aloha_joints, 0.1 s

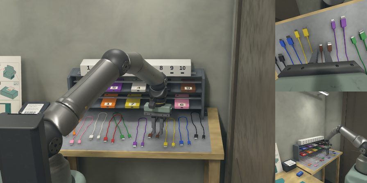R joints 32 64 7 63 -10 61 166, 599 -312 27, -14 2 -99, 15 99 0, 20. Torso joints 587. Camera -1127 -412 978, 91 9 -40, 9 -100 -3
[0.551, 1.115, 0.117, 1.097, -0.175, 1.071, 2.891, 0.18, 0.587]

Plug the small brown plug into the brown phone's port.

[0.549, 1.131, 0.112, 1.095, -0.174, 1.057, 2.890, 0.18, 0.587]
